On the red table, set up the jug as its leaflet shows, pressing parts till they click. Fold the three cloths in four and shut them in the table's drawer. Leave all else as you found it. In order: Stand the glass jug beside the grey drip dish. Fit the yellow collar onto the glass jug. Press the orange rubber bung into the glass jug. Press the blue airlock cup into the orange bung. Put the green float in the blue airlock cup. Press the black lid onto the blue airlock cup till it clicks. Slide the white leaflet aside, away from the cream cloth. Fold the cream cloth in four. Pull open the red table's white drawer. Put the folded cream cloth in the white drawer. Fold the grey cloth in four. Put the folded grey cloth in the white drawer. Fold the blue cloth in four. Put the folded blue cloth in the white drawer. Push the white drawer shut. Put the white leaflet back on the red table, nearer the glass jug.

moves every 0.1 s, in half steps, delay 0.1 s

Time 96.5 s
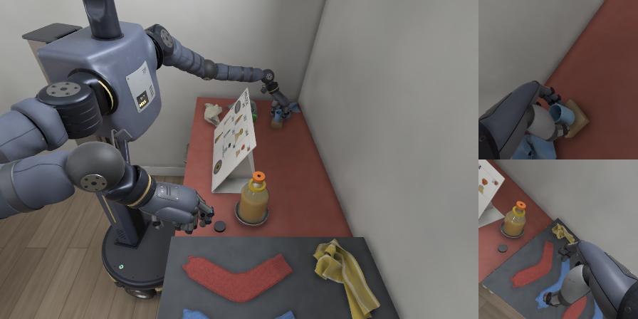C543 R478615323500600500598500521073t515503624i524590626m506591625r490540566l479540559e379580295 L570686541500600500408500539032t515479625i523432626m506432626r490460566l478461559e472628538

Lt501486496i499506498m500506497r500500499l501499499
Lt502472492i499512496m499512495r500500497l501499498
Lt503464487i498518494m499516493l501500497
Lr500500497l501500497
Lt503465487i497519494m500518493r500500497
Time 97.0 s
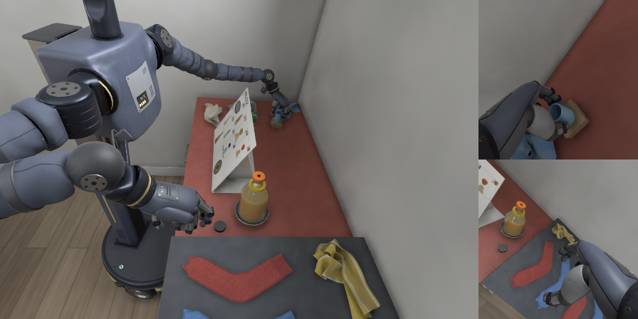C543 R478615323500600500598500521073t515503624i524590626m506591625r490540566l479540559e379580295 L570686541500600500408500539027t515476624i524434625m506434625r490460564l479461557e472628538

Lt503466487r500500497l500500498
Lr500500497l500500498
hold
L500496500m499518492r500499497l500499498
L500490500
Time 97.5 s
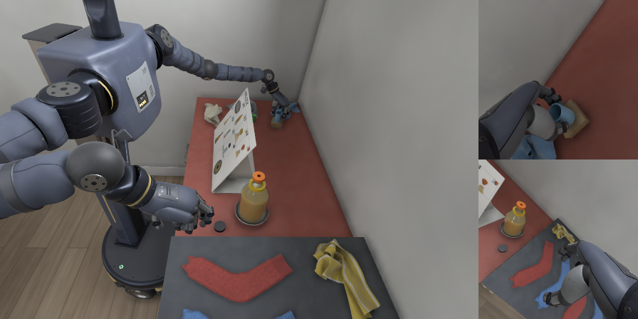C543 R478615323500600500598500521073t515503624i524590626m506591625r490540566l479540559e379580295 L570686541500600500408500539027t515476624i524434626m506434626r490460560l479461554e472628538

L500486500
L500484500498500500500r500499498l500499499
L500484500
L500484500
L500486500r499499499l500499499
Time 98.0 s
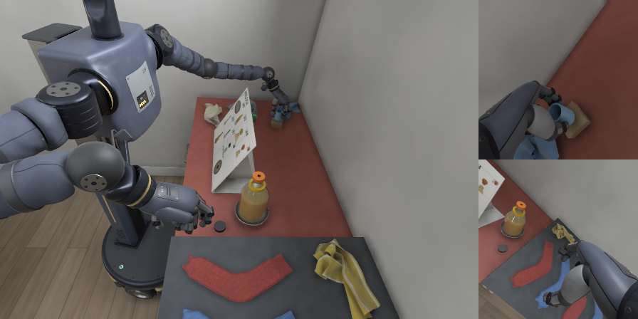C543 R478615323500600500598500521073t515503624i524590626m506591625r490540566l479540559e379580295 L570682541500600499408500539027t515476624i524434626m506434625r490459557l478459552e472627540

L500486500
L500484500
L500484500
L500478500
L500466500
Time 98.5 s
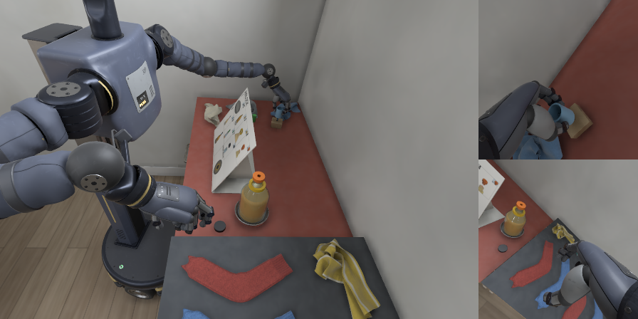C543 R478615323500600500598500521073t515503624i524590626m506591625r490540566l479540559e379580295 L570678541500600499408500539027t515476624i524434626m506434625r490458556l478458551e471625541

L500456500
L500454502
L500464500
L500482500
hold
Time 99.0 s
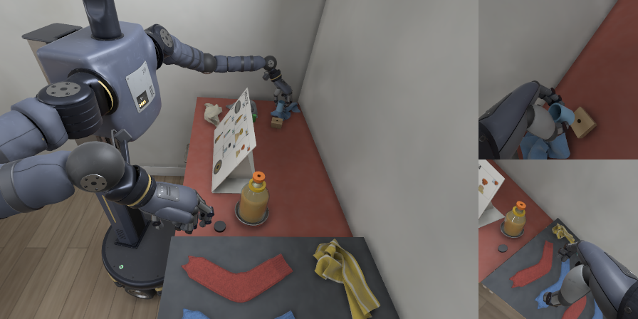C543 R478615323500600500598500521073t515503624i524590626m506591625r490540566l479540559e379580295 L570668541500600500408500539027t515476624i524434626m506434625r490458556l478458551e471622543

hold
hold
R504506502502496498500 L498486498
R510512505502494496500 L498470498502500500500
R513516507502492496500 L498460498
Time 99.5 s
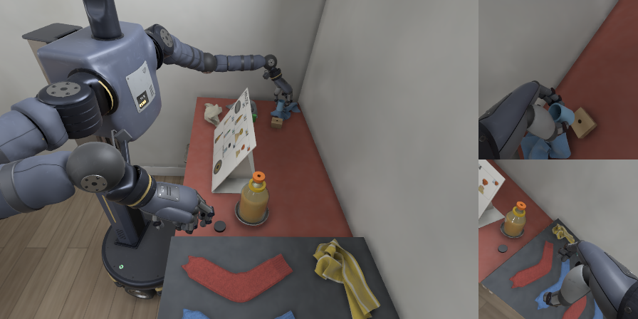C543 R479616324501600500597499523073t515503624i524590626m506591625r490540566l479540559e379580295 L570667541500600499408500539027t515476624i524434626m506434625r490458556l478458551e470622544

R515518507504490496500 L498458498
R517520507504490496500 L498456498
R519520509504490494500 L496454496498502500500
R519522509504488494500 L496452494
R519524509506488494500 L496450494500502500500
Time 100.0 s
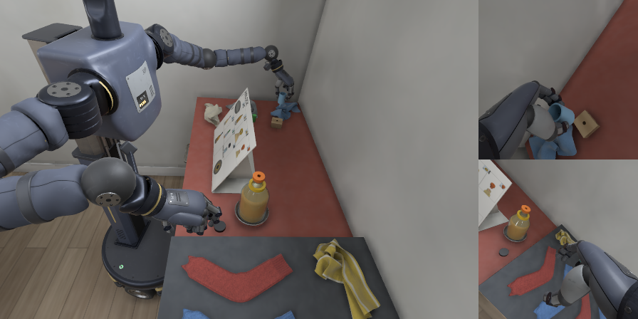C543 R483621326505600503595495531073t515503624i524590626m506591625r490540566l479540559e382580294 L569655541500600500408500539027t515476624i524434626m506434625r490458556l478458551e470618546

R521526510506486494500 L495448490
R521526510504486494500 L493448488
R521528510503486492500 L493448484500502500500
R521528512505486492500 L491446481
R523528512505486492500 L488448473
